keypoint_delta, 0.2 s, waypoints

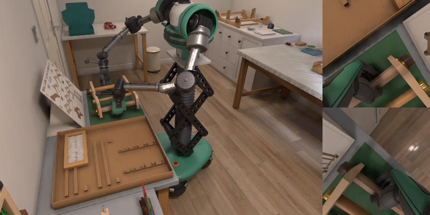R -376 704 1326, 29 50 -82, -24 87 44, 18, tips 15 32 124, 21 65 125, 4 64 125, -12 65 121, -28 63 109. L -280 704 1095, -36 49 79, -14 -87 47, 18, tips 16 -30 124, 23 -63 125, 4 -63 125, -12 -64 121, -27 -62 109. Base. Camera 750, 0 54 84, 100 0 0

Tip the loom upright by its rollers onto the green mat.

R501498500496512507503487494t500531487i499480492m500489495r500497499l500495499 L500498500503513494500488507t500469487i498520492m501508498r500504499l500504499 B500500500
